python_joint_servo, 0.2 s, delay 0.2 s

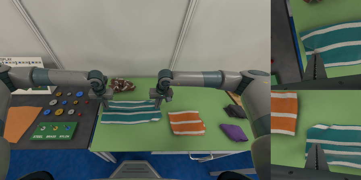R joints 78 37 -94 118 -105 85 81, 508 -146 879, 1 0 -100, -2 100 0, 3. L joints 85 43 -104 120 77 -77 79, 502 197 878, 1 0 -100, 1 -100 0, 3. Torso joints 743. Base. Head 0 48. Camera 135 0 1466, 67 0 -75, 0 -100 0
right.servo_j([1.354, 0.650, -1.636, 2.058, -1.826, 1.479, 1.410])
right.gripper.move(0.003)
left.servo_j([1.482, 0.755, -1.812, 2.100, 1.348, -1.347, 1.385])
left.gripper.move(0.003)
torso.move(0.743)
base.move(0.000, 0.000, 0.000)
head.move(0.001, 0.838)

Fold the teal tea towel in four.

right.servo_j([1.312, 0.663, -1.672, 2.149, -1.892, 1.468, 1.498])
right.gripper.move(0.006)
left.servo_j([1.429, 0.774, -1.838, 2.196, 1.261, -1.341, 1.479])
left.gripper.move(0.006)
